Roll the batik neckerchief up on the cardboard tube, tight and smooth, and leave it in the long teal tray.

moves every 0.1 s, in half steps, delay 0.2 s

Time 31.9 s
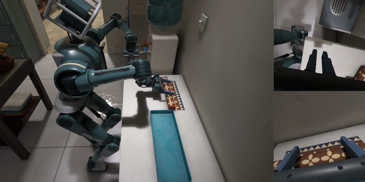C540 R558669458595531503504500400110e507598403 L491661511500600500600500504015e460600579

hold
hold
hold
R522508501
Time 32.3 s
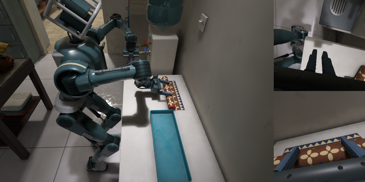C540 R557672458595531503503500400110e507600405 L491661511500600500600500504015e460600579

R546512500
R565516502
R571518502e501518507
R566518502
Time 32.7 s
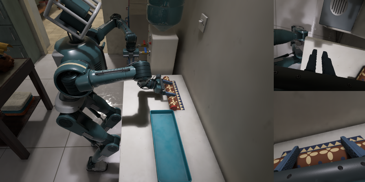C540 R565673458595530503503500400110e507602404 L490661511500600500600500504015e460600579

R554518501
R535514500
R517508501
R506496501
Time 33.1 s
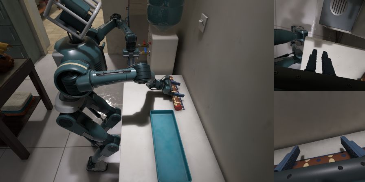C540 R578675459595531503503500400110e507606406 L490661511500600500600500504015e460600579

R497482501
R476470501
R452472499e497464492
R455482498
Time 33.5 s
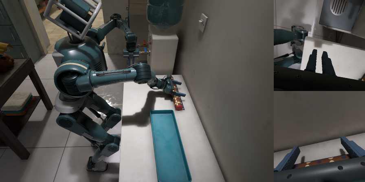C540 R574671459595531503504500400110e507603404 L491661511500600500600500504015e460600579

R468494499
R483512499
R491524501
R496520500
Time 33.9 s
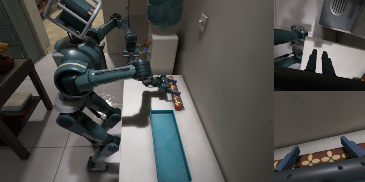C540 R568671458595531503504500400110e507600404 L491661511500600500600500504015e460600579

hold
hold
R520510500
R541514500
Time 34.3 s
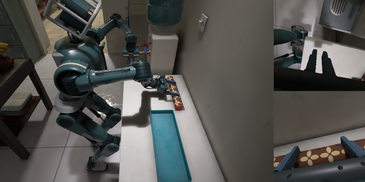C540 R568672458595531503504500400110e507601404 L490661511500600500600500504015e460600579

R556516502e501518509
R563518501e500520515
R560518502
R549516502
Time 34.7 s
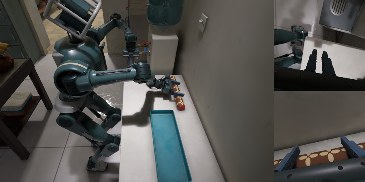C540 R579674459595530503503500400110e507605406 L490661511500600500600500504015e460600579

R532514501
R515512500
R504510500
hold
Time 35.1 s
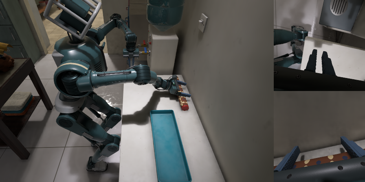C540 R587675459595531503503500400110e507608407 L490661511500600500600500504015e460600579

hold
R496488500499498502500
R493468501496494505493
R492460503484480513500e501454463
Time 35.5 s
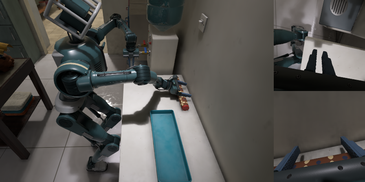C540 R586675459595532504504499400110e507607407 L491661511500600500600500504015e460600579

R488470503471466522493e499456441
R483478504462458527500e498464438
R481484505459456530495e494466447
R478490506459456530500e493470465
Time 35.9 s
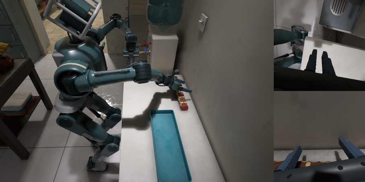C540 R584668460587546516527482405099e507598396 L491661510500600500600500504015e460600579

R479494504460456528495e493470482
R478498501460456527500e491462501
R478500499462458527500e493466512
R478502501462460527495e496484514
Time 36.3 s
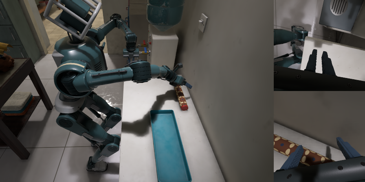C540 R579666460568569524560466428089e505591392 L491661511500600500600500504015e460600579

R477506499461460529500
R473508497460456528495
R471504496459454530500
R474498495459454530495
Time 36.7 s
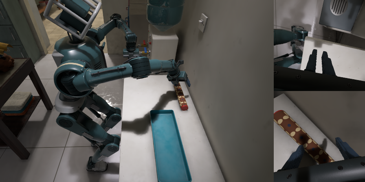C540 R574667460543589517587465466079e505591395 L491661511500600500600500504015e460600579

R478496495461456529500
R487500494468464523500
R502510496481478514500
R512514498491490507500
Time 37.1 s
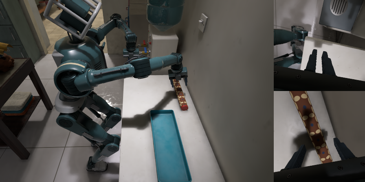C540 R570666459522598502598478500074e506595404 L491661511500600500600500504015e460600579

R509510499
hold
hold
R501516498501500498497
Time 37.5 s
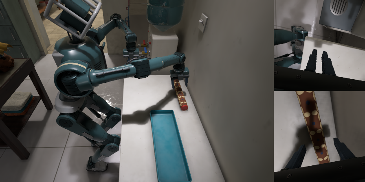C540 R572668459520598500598480503074e506599408 L491661511500600500600500504015e460600579

R501534498
R503542499500500500495
R506540501498500499493
R508536501
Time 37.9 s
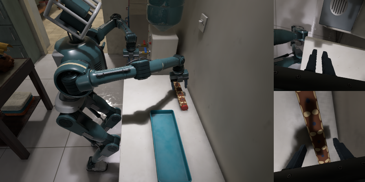C540 R572674458520598501598480503068e507602408 L491661510500600500600500504015e460600579

R506532501500500500500
R504518500
hold
hold
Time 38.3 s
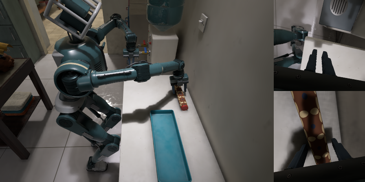C540 R573680458520598500598480503064e506607411 L491661511500600500600500504015e460600579

R500500500500500500478
R500500500
hold
hold
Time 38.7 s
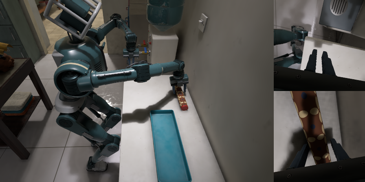C540 R573680458521598500598480503050e506607411 L491661511500600500600500504015e460600579

R500500500500500500496
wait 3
R493474501
R484446497
R478428486
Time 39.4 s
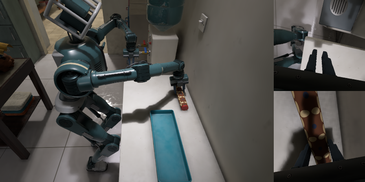C540 R572677459521598500598479503044e507606410 L491661511500600500600500504015e460600579

R473430471
R471452440
R471476411e488452406
R474492398501500503500e483464402
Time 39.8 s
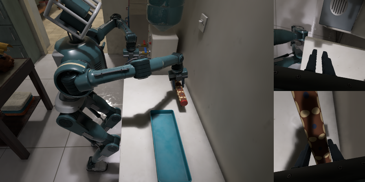C540 R566664449521598500598479503044e506593398 L491661511500600500600500504015e460600579

R475496396e480476404
R475500396e476484409
R474500393499500502500e470486413
R474500393
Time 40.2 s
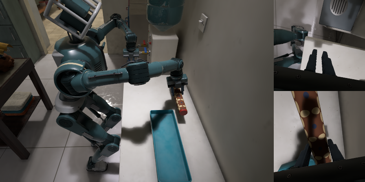C540 R561664426520598501598480503044e501587376 L491661511500600500600500504015e460600579

R475498396498500504500
R474500398e458516415
R475500396e454522415
R476498394e449518421
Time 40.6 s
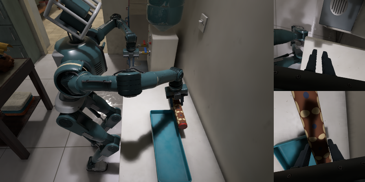C540 R556663403519598500598481504044e493587357 L491661511500600500600500504015e460600579

R475498396499500502500e447512431
R474500398e444526433
R474500398
R475506400501500503500
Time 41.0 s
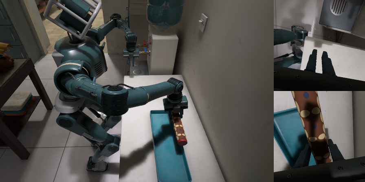C540 R551663380518598500598482504044e481591341 L491661511500600500600500504015e460600579

R474510413
R480526441
R486536472
R492526492
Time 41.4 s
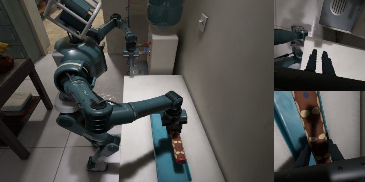C540 R546667364517599501598483504044e471596331 L490661510500600500600500504015e460600579

hold
R500500500
hold
hold
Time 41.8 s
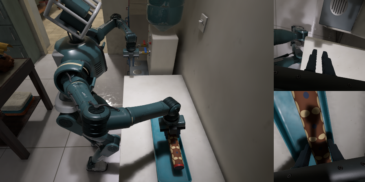C540 R545669364517599500598483504044e470598331 L491661511500600500600500504015e460600579

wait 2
R496514500
R489526500
R483528499
R480522500
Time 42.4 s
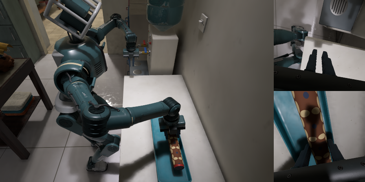C540 R544672364517599500598483504044e470599330 L491661511500600500600500504015e460600579

R478518499
R478516499e483518488
R481514498e485522489
R485512500
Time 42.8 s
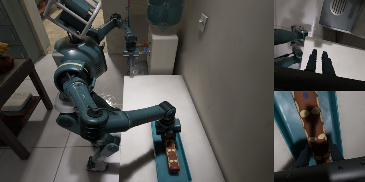C540 R540676364517598500598483504044e467601328 L491661511500600500600500504015e460600579

R487510499
R487510499
R491506501
R496504500499500502514
